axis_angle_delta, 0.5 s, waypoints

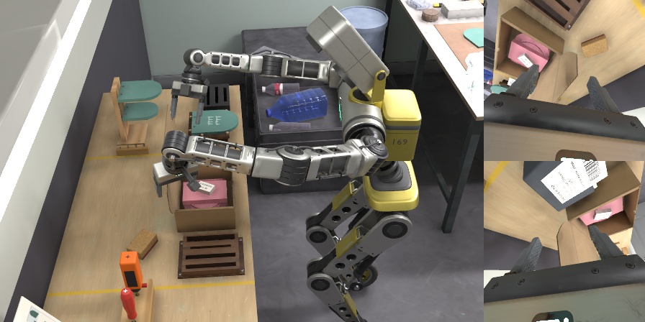R 627 -69 204, 15 56 -81, -97 26 0, 82. L 585 340 259, 17 -30 -94, 88 48 0, 83. Base. Camera 277 1446 1277, 8 -77 -64, -100 -7 -4

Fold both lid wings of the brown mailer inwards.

right position: 0.0 4.5 -1.8
left position: 0.7 -2.8 -4.7
base: 0.0 0.0 0.0
